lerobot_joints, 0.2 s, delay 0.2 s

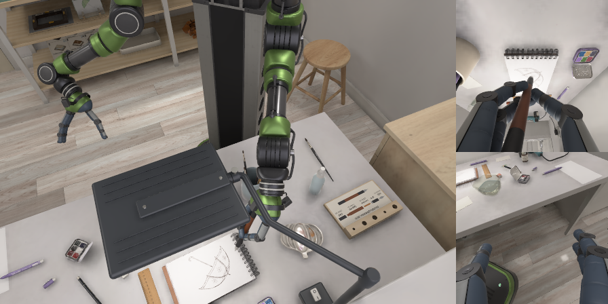R joints 58 1 65 43 -110 -14, 380 -370 94, 66 35 -67, 45 -89 -3, 126, tips 0 -75 146, 12 74 147, -12 74 147. L joints 15 -10 91 -5 -27 -136, 520 286 137, 43 -28 -86, 69 72 11, 0, tips 0 6 144, 12 -15 146, -12 0 143. Torso joints 797. Base. Camera 829 384 922, -55 -25 -80, -38 93 -3
{"right_j1.pos": 57.6, "right_j2.pos": 1.2, "right_j3.pos": 64.9, "right_j4.pos": 42.6, "right_j5.pos": -110.1, "right_j6.pos": -13.6, "right_grip.pos": 100, "right_thumb_x.pos": 0.0, "right_thumb_y.pos": -74.8, "right_thumb_z.pos": 145.6, "right_index_x.pos": 11.5, "right_index_y.pos": 73.6, "right_index_z.pos": 146.7, "right_middle_x.pos": -11.5, "right_middle_y.pos": 73.6, "right_middle_z.pos": 146.7, "left_j1.pos": 14.8, "left_j2.pos": -9.9, "left_j3.pos": 90.8, "left_j4.pos": -4.9, "left_j5.pos": -26.9, "left_j6.pos": -135.8, "left_grip.pos": 0, "left_thumb_x.pos": 0.0, "left_thumb_y.pos": 5.5, "left_thumb_z.pos": 144.4, "left_index_x.pos": 11.5, "left_index_y.pos": -14.5, "left_index_z.pos": 146.5, "left_middle_x.pos": -11.5, "left_middle_y.pos": 0.2, "left_middle_z.pos": 143.2, "t1.pos": 796.6, "forward.pos": 0.0, "left.pos": 0.0, "turn_left.pos": 0.0}

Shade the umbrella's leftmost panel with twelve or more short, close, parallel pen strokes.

{"right_j1.pos": 57.7, "right_j2.pos": 1.1, "right_j3.pos": 64.9, "right_j4.pos": 42.6, "right_j5.pos": -110.1, "right_j6.pos": -13.7, "right_grip.pos": 100, "right_thumb_x.pos": 0.0, "right_thumb_y.pos": -74.8, "right_thumb_z.pos": 145.6, "right_index_x.pos": 11.5, "right_index_y.pos": 73.6, "right_index_z.pos": 146.8, "right_middle_x.pos": -11.5, "right_middle_y.pos": 73.6, "right_middle_z.pos": 146.8, "left_j1.pos": 10.6, "left_j2.pos": -6.9, "left_j3.pos": 85.6, "left_j4.pos": -3.9, "left_j5.pos": -26.1, "left_j6.pos": -133.6, "left_grip.pos": 0, "left_thumb_x.pos": 0.0, "left_thumb_y.pos": -3.8, "left_thumb_z.pos": 139.3, "left_index_x.pos": 11.5, "left_index_y.pos": -2.9, "left_index_z.pos": 142.0, "left_middle_x.pos": -11.5, "left_middle_y.pos": 2.4, "left_middle_z.pos": 142.3, "t1.pos": 796.7, "forward.pos": 0.1, "left.pos": 0.0, "turn_left.pos": 0.0}
